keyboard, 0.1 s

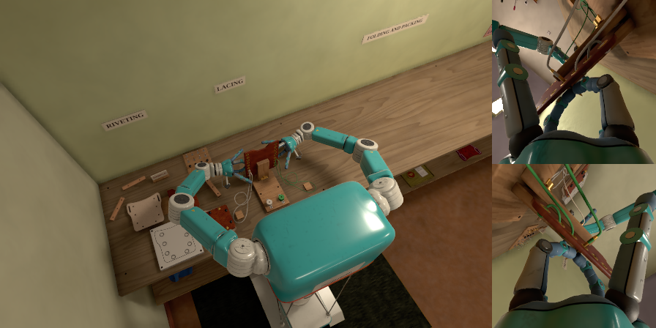R 66 1235 833, -82 14 -56, -12 -99 -7, 0, tips 0 -5 111, 93 0 111, 0 7 112, -90 0 113. L -55 1234 780, 96 15 22, -14 99 -4, 0, tips 0 7 111, 93 0 112, 0 -6 112, -92 0 112. Base. Camera 1379, -4 84 54, 100 5 0

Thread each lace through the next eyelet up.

-
